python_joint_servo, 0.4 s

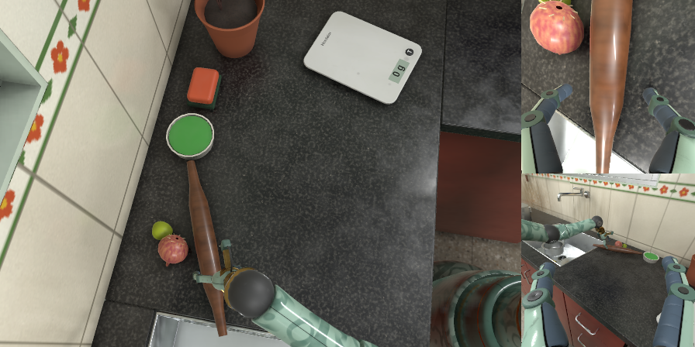R joints 42 25 4 130 101 -79 68, 331 -68 1179, 18 98 -7, 97 -16 17, 83, tips 0 -50 96, 0 49 97. L joints 37 53 -2 62 47 -72 43, 463 518 903, 50 15 -86, -34 -87 -36, 58, tips 0 34 96, 0 -34 97. Torso joints 374. Camera 296 502 1733, 31 -17 -93, -57 -82 -4
right.servo_j([0.730, 0.432, 0.069, 2.260, 1.757, -1.378, 1.187])
right.gripper.move(0.083)
right.move_thumb(0.000, -0.050, 0.096)
right.move_index(0.000, 0.049, 0.097)
left.servo_j([0.647, 0.920, -0.028, 1.089, 0.817, -1.250, 0.743])
left.gripper.move(0.058)
left.move_thumb(0.000, 0.034, 0.096)
left.move_index(0.000, -0.034, 0.097)
torso.move(0.374)

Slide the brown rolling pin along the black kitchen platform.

right.servo_j([0.729, 0.432, 0.070, 2.262, 1.758, -1.378, 1.188])
left.servo_j([0.759, 0.849, -0.085, 0.876, 0.780, -1.145, 0.646])
left.gripper.move(0.044)
left.move_thumb(0.000, 0.029, 0.096)
left.move_index(0.000, -0.028, 0.097)
